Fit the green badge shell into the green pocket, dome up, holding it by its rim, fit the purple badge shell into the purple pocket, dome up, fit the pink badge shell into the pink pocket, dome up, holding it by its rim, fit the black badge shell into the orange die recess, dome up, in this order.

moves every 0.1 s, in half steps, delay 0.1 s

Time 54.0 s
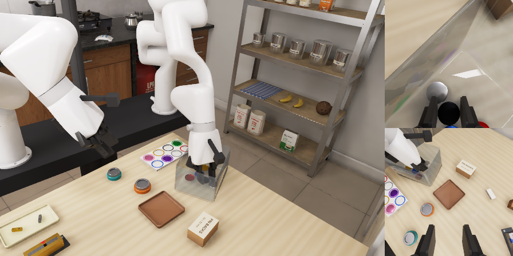C532 R457607391559581502502500400037e347552389 L524655423514594469409500459031e482537514

L500492500
L498484499
L500480500
L500484500
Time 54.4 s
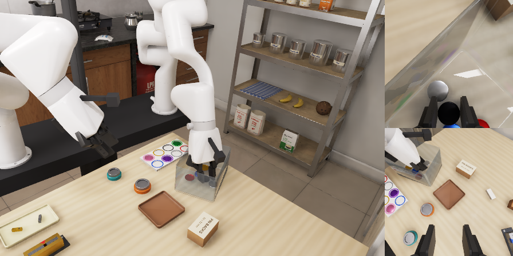C532 R457607391559581502502500400037e347552389 L523654423514594469409500458031e482536515

hold
L498500499
hold
hold
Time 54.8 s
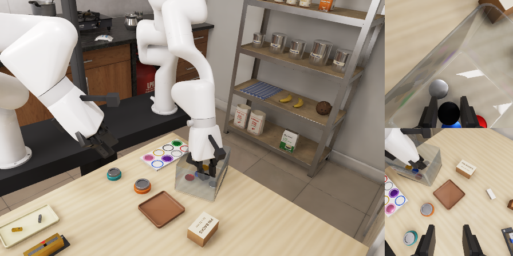C532 R457607391559581502502500400037e347552389 L523652423514594469409500458031e482535516

hold
L500486500
L500468500
L501440498
L500426500
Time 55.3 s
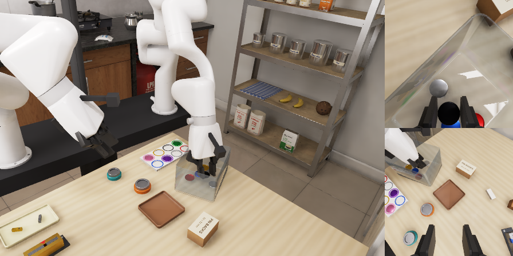C532 R457607391559581502502500400037e347552389 L523648423514594468409500459031e481534518

L496422498500502500500
L488436498
L462448491
L434456482
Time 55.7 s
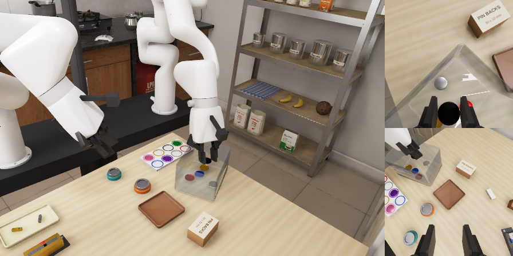C532 R457607391559581502502500400037e347552389 L522634423514594468409500459031e481530527

L412470477503502499500
L404480475
L398488474500502500500
L397496476500504500500
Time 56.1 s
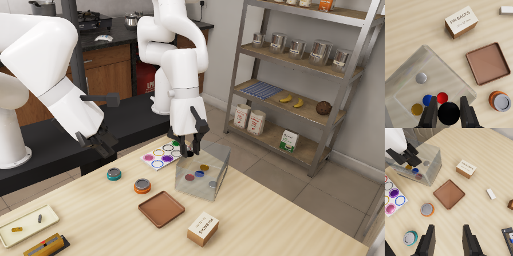C532 R457607391559581502502500400037e347552389 L506626418514594469408500460031e478528531

L402512476
L406528476500502500500
L418554480500502500500e463518464
L436570483
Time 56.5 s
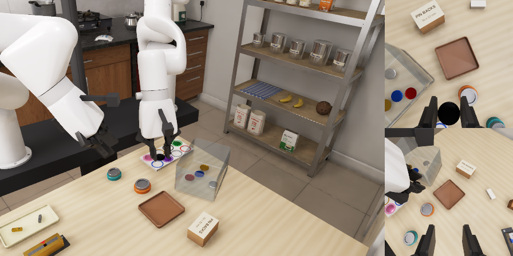C532 R457607391559581502502500400037e347552389 L484629413513594469408500461031e474530527

L462578491499502502500
L481570494497504501500
L496552500
L497532501
